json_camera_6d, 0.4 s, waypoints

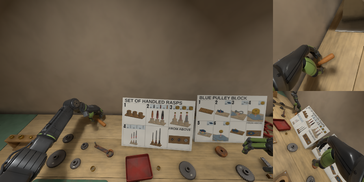R 415 235 366, -13 68 73, -50 -68 54, 48, tips 15 16 124, 24 78 125, 6 79 125, -10 41 65, -21 39 60. L -282 197 760, 0 83 56, -62 44 -65, 40, tips 15 -21 124, 23 -76 125, 7 -76 125, -10 -40 65, -22 -39 59. Base. Camera 657, 0 -82 -57
{"right": {"position": [0.415, 0.235, 0.366], "rotation": [-0.859, 0.291, -0.421, -0.496, -0.677, 0.544], "gripper": 0.048, "thumb": [0.015, 0.016, 0.124], "index": [0.024, 0.078, 0.125], "middle": [0.006, 0.079, 0.125], "ring": [-0.010, 0.041, 0.065], "little": [-0.021, 0.039, 0.060]}, "left": {"position": [-0.282, 0.197, 0.760], "rotation": [0.788, 0.344, -0.510, -0.615, 0.444, -0.651], "gripper": 0.040, "thumb": [0.015, -0.021, 0.124], "index": [0.023, -0.076, 0.125], "middle": [0.007, -0.076, 0.125], "ring": [-0.010, -0.040, 0.065], "little": [-0.022, -0.039, 0.059]}, "base": [0.000, 0.000, 0.000]}

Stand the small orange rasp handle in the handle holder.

{"right": {"position": [0.416, 0.235, 0.366], "rotation": [-0.859, 0.291, -0.421, -0.496, -0.678, 0.543], "gripper": 0.048, "thumb": [0.015, 0.016, 0.124], "index": [0.024, 0.078, 0.125], "middle": [0.006, 0.079, 0.125], "ring": [-0.010, 0.041, 0.065], "little": [-0.021, 0.039, 0.059]}, "left": {"position": [-0.277, 0.222, 0.797], "rotation": [0.780, 0.350, -0.520, -0.626, 0.440, -0.643], "gripper": 0.039, "thumb": [0.015, -0.019, 0.125], "index": [0.023, -0.074, 0.126], "middle": [0.007, -0.074, 0.126], "ring": [-0.010, -0.040, 0.066], "little": [-0.021, -0.039, 0.060]}, "base": [0.000, 0.000, 0.000]}
